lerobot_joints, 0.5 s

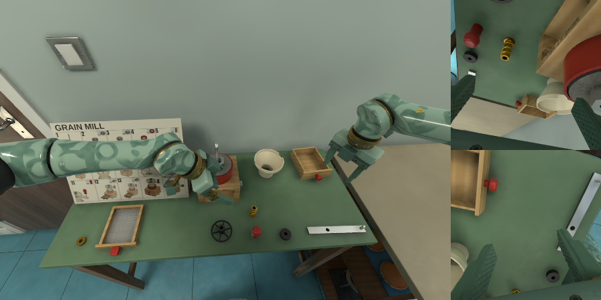R joints 89 66 -100 100 -121 91 68, 440 -379 982, -1 1 -100, -87 -49 1, 70. L joints 80 30 -99 107 -120 50 -12, 421 -21 973, 11 -58 -81, 98 19 0, 110. Torso joints 401. Base. Camera 125 -5 1438, 68 -5 -73, -7 -100 0
{"right_j1.pos": 89.5, "right_j2.pos": 66.4, "right_j3.pos": -100.4, "right_j4.pos": 100.4, "right_j5.pos": -120.6, "right_j6.pos": 90.6, "right_j7.pos": 68.4, "right_grip.pos": 63, "left_j1.pos": 79.8, "left_j2.pos": 29.6, "left_j3.pos": -98.7, "left_j4.pos": 106.9, "left_j5.pos": -120.4, "left_j6.pos": 49.8, "left_j7.pos": -12.1, "left_grip.pos": 100, "t1.pos": 401.0, "forward.pos": 0.0, "left.pos": 0.0, "turn_left.pos": 0.0}

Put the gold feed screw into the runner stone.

{"right_j1.pos": 89.5, "right_j2.pos": 66.3, "right_j3.pos": -100.4, "right_j4.pos": 100.5, "right_j5.pos": -120.6, "right_j6.pos": 90.7, "right_j7.pos": 68.5, "right_grip.pos": 63, "left_j1.pos": 70.8, "left_j2.pos": 12.5, "left_j3.pos": -99.8, "left_j4.pos": 96.4, "left_j5.pos": -138.6, "left_j6.pos": 51.0, "left_j7.pos": 4.5, "left_grip.pos": 100, "t1.pos": 401.0, "forward.pos": 0.0, "left.pos": 0.0, "turn_left.pos": 0.0}
